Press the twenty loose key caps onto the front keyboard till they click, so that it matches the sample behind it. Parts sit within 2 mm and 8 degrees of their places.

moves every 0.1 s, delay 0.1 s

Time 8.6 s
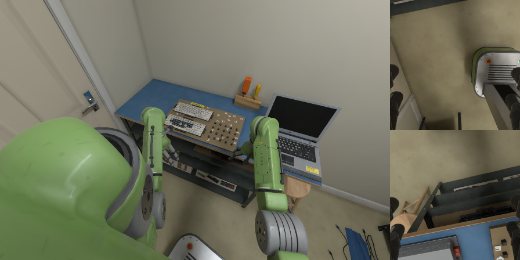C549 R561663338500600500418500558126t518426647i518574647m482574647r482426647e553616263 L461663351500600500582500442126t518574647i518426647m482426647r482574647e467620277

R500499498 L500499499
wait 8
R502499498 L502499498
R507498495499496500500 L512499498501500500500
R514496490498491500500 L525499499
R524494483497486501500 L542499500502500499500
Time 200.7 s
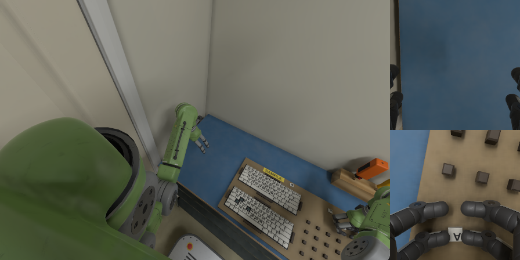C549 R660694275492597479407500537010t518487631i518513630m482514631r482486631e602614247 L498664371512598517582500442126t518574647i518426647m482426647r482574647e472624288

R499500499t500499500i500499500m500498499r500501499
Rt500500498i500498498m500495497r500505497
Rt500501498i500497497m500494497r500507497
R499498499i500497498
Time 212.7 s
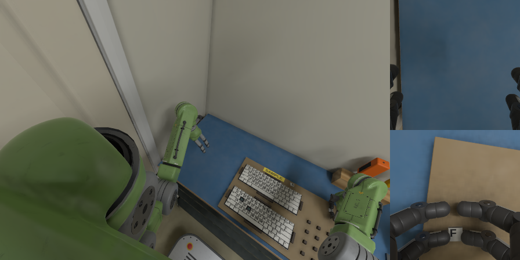C549 R661693293520597490457500410005t518488630i518509629m482514631r482486631e591617249 L498663371512598517582500442126t518574647i518426647m482426647r482574647e472625289

R499496499t500502499i500497498m500492496r500508496
R499491499i500497499m500491496r500509496
R499487499t500502499i500497499m500490495r500510495
R499490499t500502499i500497499r500511494
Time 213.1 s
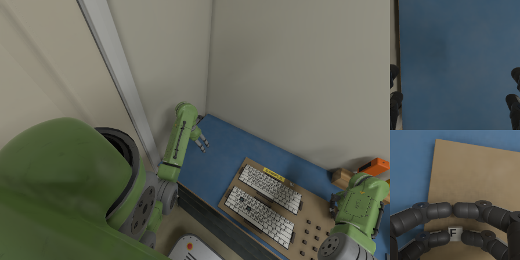C549 R660691293520597491457500410000t518490628i518505627m482514631r482486631e590617248 L498663371512598517582500442126t518574647i518426647m482426647r482574647e472625289

Ri500497498m500489494r500512494
Rt500502499m500488494r500512493
Rt500498501i500503501m500494497r500506497
R498499500500499500500t500497502i500505503m500496498r500504498
R488493500500494500500t500497501i500504502
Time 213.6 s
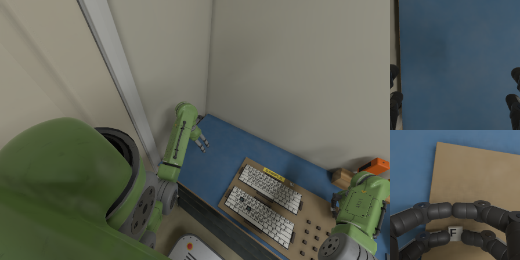C549 R660689293520597490457500410000t518491628i518504627m482514631r482487631e590617248 L498663371512598517582500442126t518574647i518426647m482426647r482574647e472625289

R474487501501489500500t500500499i500499500m500492496r500508496
R457486503501482500500t500504497i500494496m500488493r500512493
R444488504500477500500
R438491504499474500500t500503499m500488494
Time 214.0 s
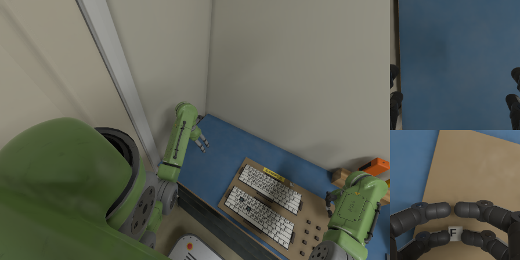C549 R653686293521597494468501405002t518489629i518507628m482514631r482487631e580620243 L498663371512598517582500442126t518574647i518426647m482426647r482574647e472625288

R436494505499473500500t500500501i500500501m500491495r500509495
R436497505500473501500t500496502i500505503m500496498r500504498
R436499505500473501500
R436501505499473501500t500499501i500502501m500494497r500506497
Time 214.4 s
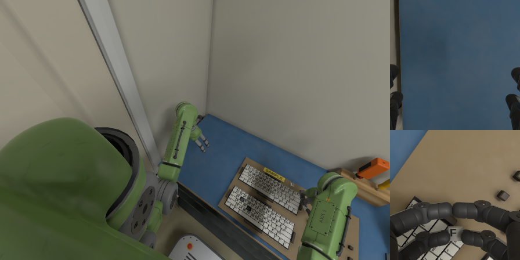C549 R624682296523597503511501401000t518490628i518505628m482514631r482486631e563625232 L499663371512598517582500442126t518574647i518426647m482426647r482574647e473625289

R436501505499473501500t500503499i500496498m500490495r500510495
R435502505500473501500t500505497i500493496m500488493r500512493
R434505504500473501500t500504498m500488494
R434507504500473501500t500502499i500497498
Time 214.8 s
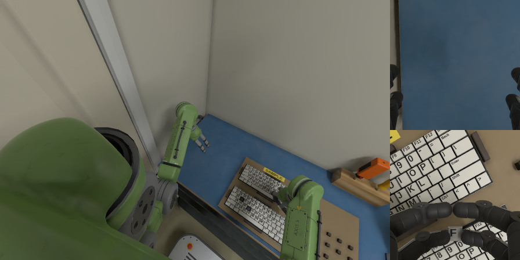C549 R596683299520597511549500413000t518491628i518505627m482514631r482486631e552627221 L499663371512598517582500442126t518574647i518426647m482426647r482574647e473625289

R436510504500474501500t500498501i500503502m500494497r500506497
R448513502500479501500t500496502i500505503m500496498r500504498
R464514501500486502500
R482508501501493502500t500501500i500499499m500492496r500508496
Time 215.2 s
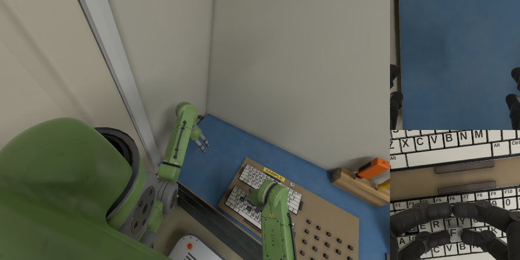C549 R570687300515597517577499436001t518489629i518506628m482514631r482486631e549628214 L499663371512598517582500442126t518574647i518426647m482426647r482574647e473625289

R494503500501497501500t500504497i500494496m500489493r500512493
Rt500505497m500488493
hold
Rt500500501i500500501m500491495r500509495
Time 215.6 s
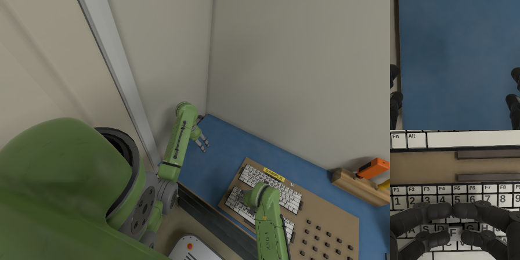C549 R565689301513597518581500442000t518491628i518505627m482514631r482486631e548629212 L499663371512598517582500442126t518574647i518426647m482426647r482574647e473625289

Rt500496502i500505503m500496498r500504498
R500501499
R500504498t500499501i500502501m500494497r500506497
R501505498t500500501i500501500m500495497r500505497
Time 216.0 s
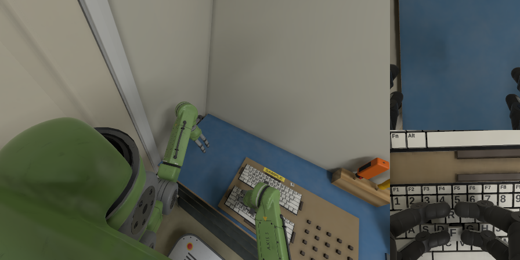C549 R565690301513597519581501442004t518488629i518508629m482514631r482486631e548629212 L499663371512598517582500442126t518574647i518426647m482426647r482574647e473625289

R500504499t500499500i500503500m500498498r500502498
R500502499t500496501i500507501m500501499r500499499
R500501499t500496501i500508502m500502500r500498500
Rt500497501m500503500r500497500
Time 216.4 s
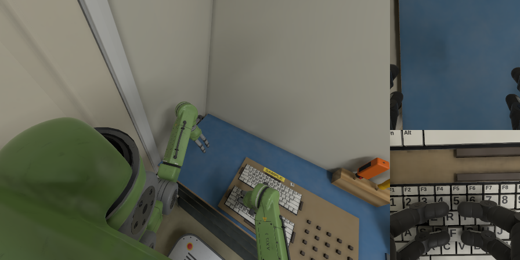C549 R565691301513597519581501442010t518486630i518512629m482514630r482486630e548629212 L499663371512598517582500442126t518574647i518426647m482426647r482574647e473625289

Ri500503501m500502500r500498500
R500498499m500501500
R500496499
R500496500t500506500i500495500m500495500r500505500
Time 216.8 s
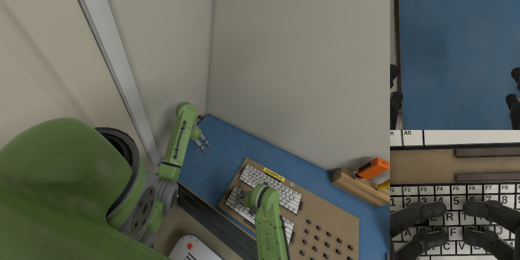C549 R565691301513597519581501442016t518484631i518516631m482516630r482484631e548629212 L499663371512598517582500442126t518574647i518426647m482426647r482574647e473625289

R501497500
R501499500i500495500m500495500r500505500
R501501500t500500499i500498499m500498499r500502499
R500503499t500502498i500495497m500495497r500505497
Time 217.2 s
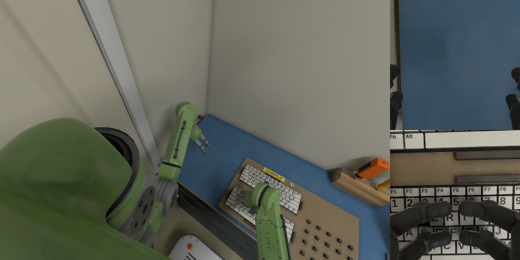C549 R566690301513597519581501442006t518490631i518512631m482512630r482488631e548629213 L499663371512598517582500442126t518574647i518426647m482426647r482574647e473625289

R500505499t500499500i500499500m500499500r500501500
R499507498t500501499i500496498m500496498r500504498
R500508498t500500501i500501502m500501502r500499502
R500509497t500501499i500498499m500498500r500501500
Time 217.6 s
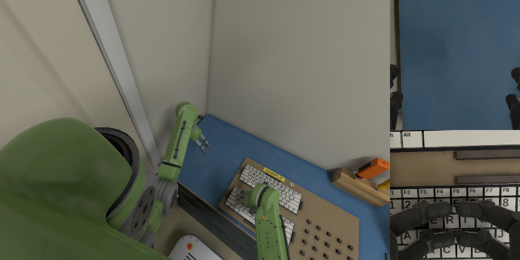C549 R566692301513597519581501442003t518490630i518509629m482509629r482491629e548629213 L499663371512598517582500442126t518574647i518426647m482426647r482574647e473625289

Rt500503499i500495498m500496500r500504500
Rt500500501i500501501m500502504r500497504
R500507498i500503502m500503505
Rm500504505r500495505
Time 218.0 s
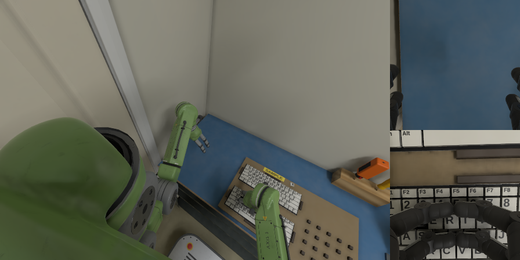C549 R566692302512597519581501442000t518491630i518507629m482507627r482493627e549630213 L499663371512598517582500442126t518574647i518426647m482426647r482574647e473625289

Rm500505506r500494506
hold
R500502498m500506507r500493507
R500493498m500507507r500492507
R506486501t500494500i500505500m500513506r500486505
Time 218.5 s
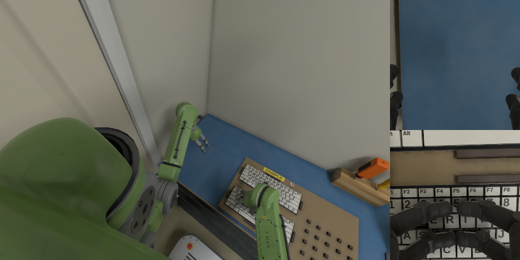C549 R566692302512598518581501442003t518490631i518510631m482508629r482493629e549629214 L499663371512598517582500442126t518574647i518426647m482426647r482574647e473625290

R517482506t500490501i500510500m500515501r500485501
R531483513500498500500t500491500m500507497r500493497e505492519
R545487520500497500500m500501496r500499497e510492530
R555490525500497499500e516493536
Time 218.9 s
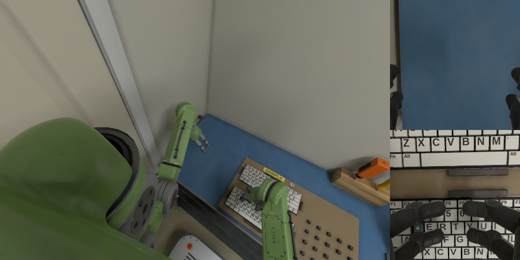C549 R573686304512598518582501443019t518482631i518517631m482522633r482478633e549628217 L499664371512598517582500442126t518574647i518426647m482426647r482574647e473625289

R558494526500497499500r500502499e521494538
R558496526501497499500e526492539
R558498526501497499500
R558501525501497499500
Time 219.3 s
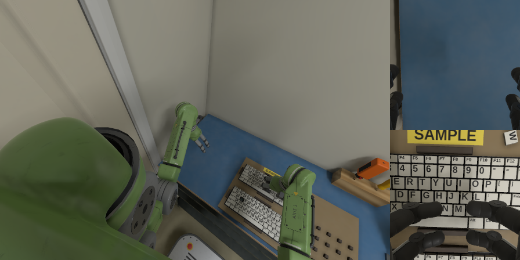C549 R597683316511598519585501447023t518480631i518520631m482520631r482480631e558624233 L499664371512598517582500442126t518574647i518426647m482426647r482574647e473625289

R558504525501497499500
R551508522501497499500
R537511517
R522510510501499499500
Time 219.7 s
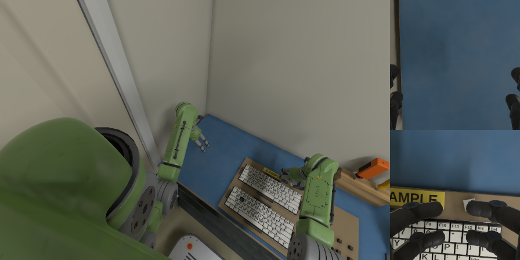C549 R619685326510598519587501450023t518480631i518520631m482520631r482481631e573619250 L498663371512598517582500442126t518574647i518426647m482426647r482574647e473625289

R508504503
hold
hold
hold
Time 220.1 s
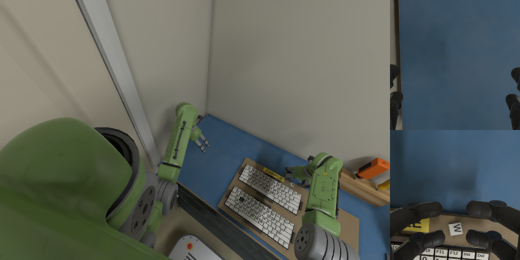C549 R627688329510598520587501451023t518480631i518520631m482520631r482481631e577617253 L498664371512598517582500442126t518574647i518426647m482426647r482574647e472625288

hold
R500506500
R501512499
R500511498
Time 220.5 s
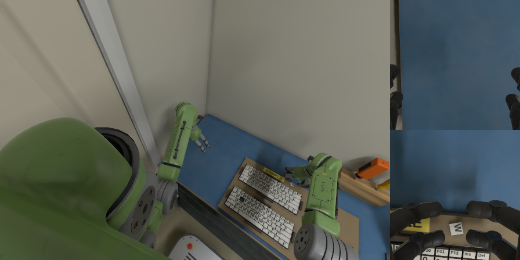C549 R627689330511597520587501451023t518480631i518520631m482520631r482481631e577618254 L498664371512598517582500442126t518574647i518426647m482426647r482574647e473625289

R500507498500501500500t500503500i500497500m500497500r500503500
R500503499t500505500i500495500m500495500r500505500
R499501499i500495500m500495500r500505500
Rt500504500i500495500m500495500r500505500
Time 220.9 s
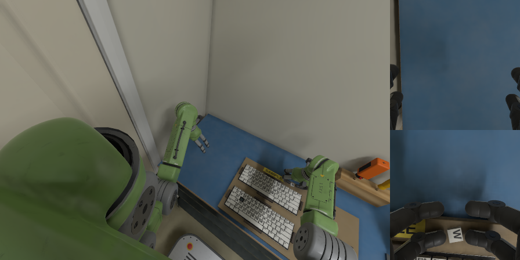C549 R627693329511597520587500451019t518483631i518518631m482518631r482483631e577618254 L498664371512598517582500442126t518574647i518426647m482426647r482574647e472625288

R500500499t500503500i500495500m500495500r500505500
Rt500503500i500495500m500498500r500501500
Rt500503500m500500499
Rt500499500i500499500m500498499r500502499
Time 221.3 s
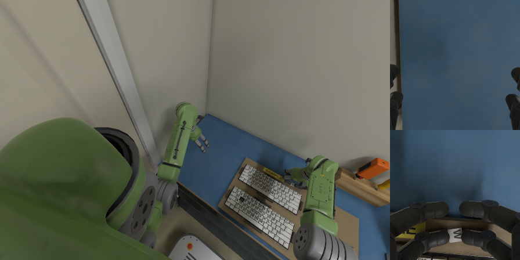C549 R627693330511597520587500451009t518487631i518512631m482514631r482486632e577619254 L498664371512598517582500442126t518574647i518426647m482426647r482574647e473625289

Rt500500499i500497498m500495498r500506497
Rt500501498i500496497m500493497r500507496
Ri500496497m500493497r500508496
R499498499t500502499i500497498m500492497r500509496
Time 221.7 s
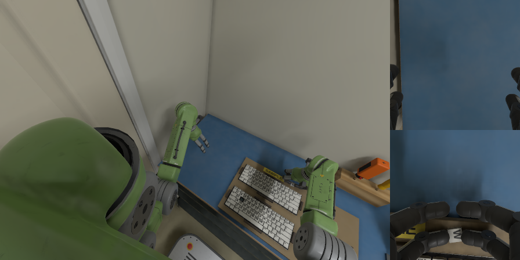C549 R627693329511597520587500451004t518488630i518508629m482514631r482486631e577619254 L498664371512598517582500442126t518574647i518426647m482426647r482574647e473625289

R499496499t500502499i500497499m500491496
R500491499t500502499i500497499m500491495r500510495
R500487499t500502499i500497499m500490495
R500490499t500502499i500497498m500489494r500511494
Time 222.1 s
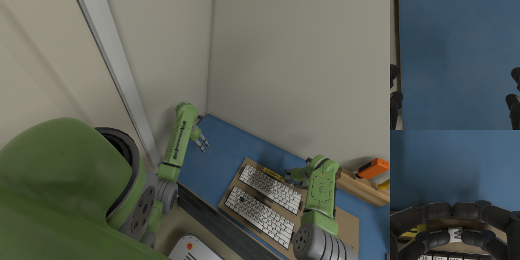C549 R627692329511597520587500451000t518490628i518505627m482514631r482487631e577618254 L498664371512598517582500442126t518574647i518426647m482426647r482574647e472625288

Ri500497498m500488493
Rt500500499i500500499m500491495r500509495
Rt500497502i500505503m500496498r500504498
R499499499500501500500
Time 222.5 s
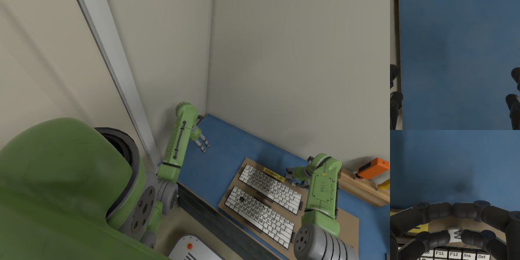C549 R627689329511597520587500451000t518490628i518504627m482514631r482487631e577618254 L498664371512598517582500442126t518574647i518426647m482426647r482574647e472625288

R496495497500508500500t500499501i500502501m500494497r500506497
R493491495500517500500t500503498i500496498m500490495r500510495
R488490492500529500500t500504497i500493496m500488493r500512493
R484492490500538500500
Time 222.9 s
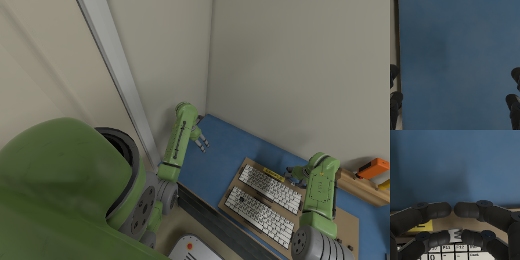C549 R625687328514597518577501436000t518490628i518506628m482514631r482487631e575618252 L498664371512598517582500442126t518574647i518426647m482426647r482574647e472625288

R482494489500543500500i500497498
R481495488500544500500t500498502i500503502m500494497r500506497
R480496488499544500500t500497502i500505503m500496498r500504498
R480496488499543500500i500504502
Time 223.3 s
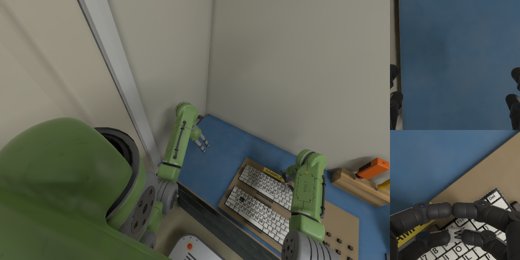C549 R618685323522597506523501403000t518490629i518505628m482514631r482487631e569621250 L498664371512598517582500442126t518574647i518426647m482426647r482574647e473625289

R479497487500543500500t500501499i500499499m500492496r500507496
R477498487500544500500t500504498i500494496m500488494r500511494
R476497488499544501500m500488493
R475498488499543501500
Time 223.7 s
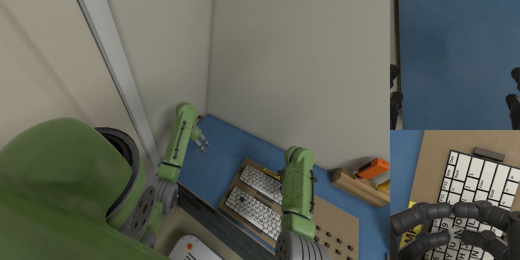C549 R610684318522597494467502406000t518490628i518506628m482514631r482487631e565622251 L498664371512598517582500442126t518574647i518426647m482426647r482574647e473625288

R474499489499543501500t500499500i500499500m500491495r500509495
R474499489499544501500t500497502i500505503m500496498r500504498
R473498490500544501500
R473499491500544500500t500499500i500502501m500494497r500506497
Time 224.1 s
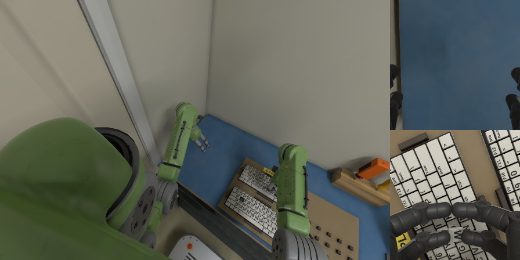C549 R599683313513597482416501446000t518490629i518505627m482514631r482487631e563622252 L498664371512598517582500442126t518574647i518426647m482426647r482574647e473625288

R472500492499544501500t500502498i500496497m500490494r500509495
R472500493500543501500t500504497i500493496m500488493r500511494
R472500494500543501500i500495497
R473501495500544501500t500502499
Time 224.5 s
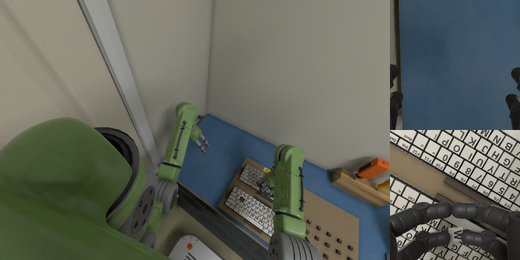C549 R586683310500598478400501508000t518490628i518504627m482514631r482487631e562625251 L498664371512598517582500442126t518574647i518426647m482426647r482574647e473625288

R474501496500543501500t500498501i500503502m500494497r500506497
R474501497500543501500t500497502i500505503m500496498r500504498e495511489
R474501498500544501500
R475502498500544501500t500501500i500499499m500492496r500507496
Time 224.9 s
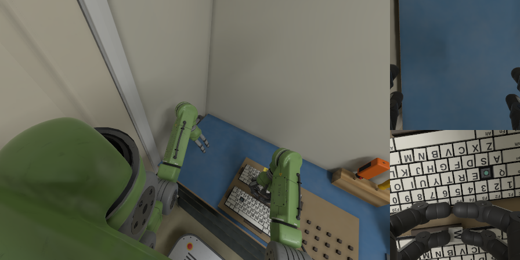C549 R573683309485598484432501573002t518489629i518507628m482514631r482487631e559630246 L498664371512598517582500442126t518574647i518426647m482426647r482574647e473625289

R476502498500543501500t500504498i500494496m500488493r500511494
R477502499500543501500
R478503500500544501500i500496498
R479504500500544500500t500499500i500500501m500491495r500509495
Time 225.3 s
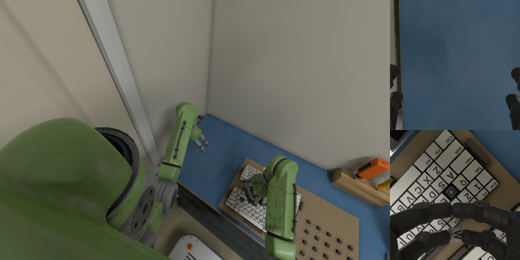C549 R562685309478598497490501600000t518491628i518504626m482514631r482487631e556638239 L499664371512598517582500442126t518574647i518426647m482426647r482574647e473625289

R480505500500544500500t500497502i500505503m500496498r500504498
R482507499501542500500
R486508498501534501500t500499501i500502501m500494497r500505498
R491508499500524501500t500503498i500496498m500490495r500509495
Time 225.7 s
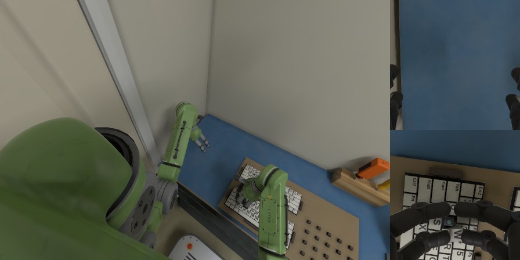C549 R554687310481598511551500586003t518488630i518508629m482514631r482487631e552644230 L499664371512598517582500442126t518574647i518426647m482426647r482574647e473625289

R496505499500512500500t500504497i500493496m500488493r500511494
hold
R500500499t500502499i500497498
Rt500498502i500503502m500494497r500506497
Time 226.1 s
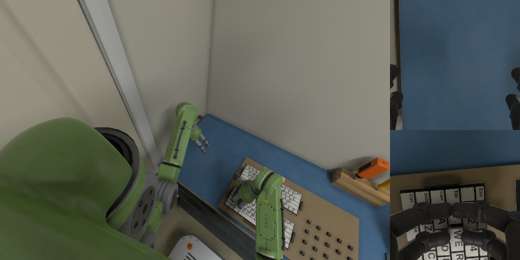C549 R552689310483598514564501577000t518491628i518504627m482514631r482487631e551645227 L499664371512598517582500442126t518574647i518426647m482426647r482574647e473625289

Rt500497502i500505503m500496498r500504498
Ri500504502
R500499498t500501499i500499499m500492496r500508496
Rt500504497i500494496m500488493r500511493
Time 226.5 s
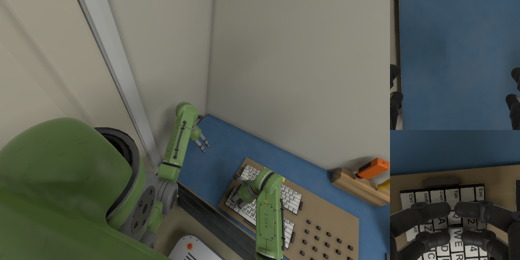C549 R552689310483598514563501577003t518489629i518507629m482514631r482487631e551645227 L499664371512598517582500442126t518574647i518426647m482426647r482574647e473625289

R501499498
Rt500502499r500511494
R500500499t500500501i500500501m500491495r500509495
Rt500497502i500505503m500496498r500504498
R499501499
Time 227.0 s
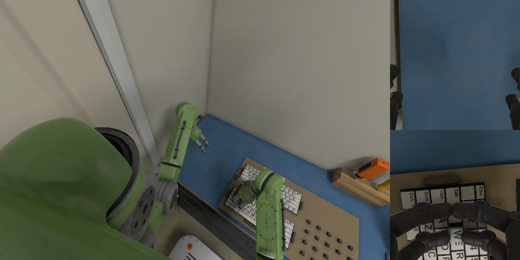C549 R553689310483598514563500577000t518491628i518504627m482514631r482487631e551645227 L499664371512598517582500442126t518574647i518426647m482426647r482574647e473625289

R499504499t500499501i500502501m500494497r500505498
R500506499t500499500i500501500m500495497
R500504499t500498500i500503500m500497498r500502498
R500502499t500496501i500507501m500501499r500498499
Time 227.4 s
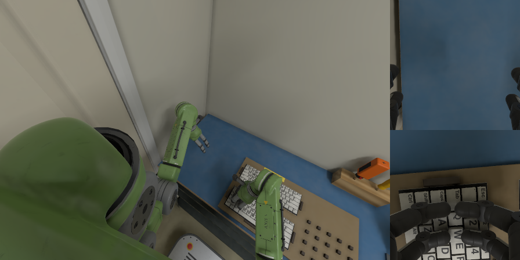C549 R552691310483598513563501577003t518489629i518508629m482514631r482487631e551646227 L499664371512598517582500442126t518574647i518426647m482426647r482574647e473625289

Ri500508502m500502500r500497500
Rt500497501m500502500
hold
R500498499
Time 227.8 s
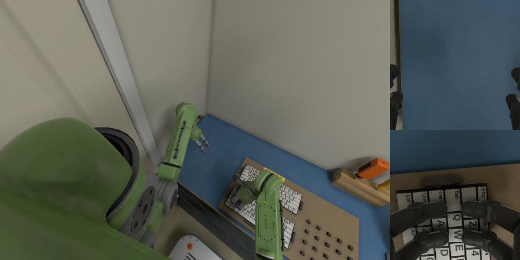C549 R552692310483598514563501577014t518485630i518515630m482515630r482485630e551646227 L499664371512598517582500442126t518574647i518426647m482426647r482574647e473625289

R500496499m500501500
R500496499t500506500i500495500m500495500r500505500
R500497500
Ri500495500m500495500r500505500
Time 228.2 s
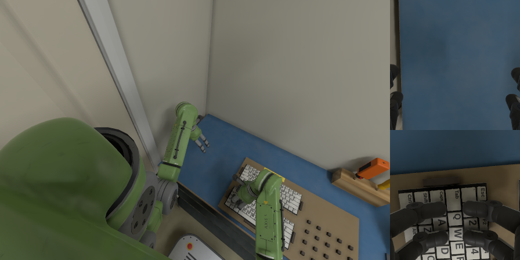C549 R552691310483598514563501577014t518485631i518515631m482515631r482485631e551646227 L499664371512598517582500442126t518574647i518426647m482426647r482574647e473625289

R500500500t500500499i500497499m500498499r500503499
R500503499t500502498i500494497m500495497r500506497
R500506499t500499500i500499499m500499499r500501499
R500507498t500501499i500496498m500496498r500504498
